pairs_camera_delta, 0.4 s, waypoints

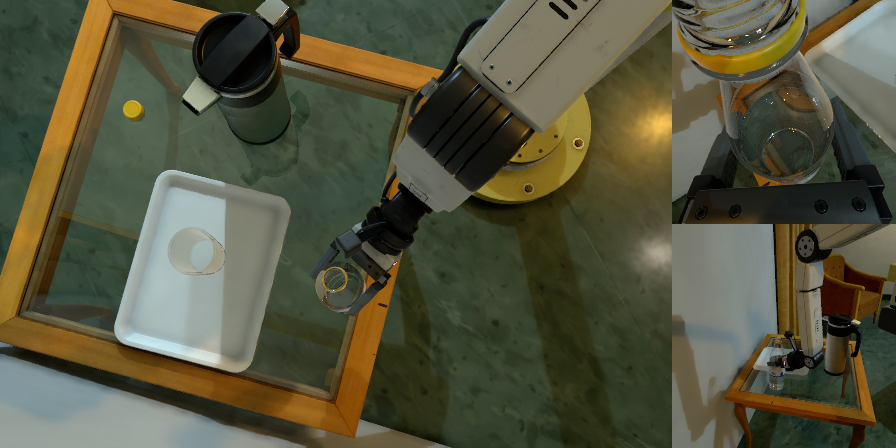R 2 88 921, -59 73 35, -71 -67 19, 62. Camera 1543, 0 -11 -99

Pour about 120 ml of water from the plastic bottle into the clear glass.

position x=-50 y=+10 z=-9 rotation rx=-10.5 ry=+12.3 rz=+6.7 grip=-10
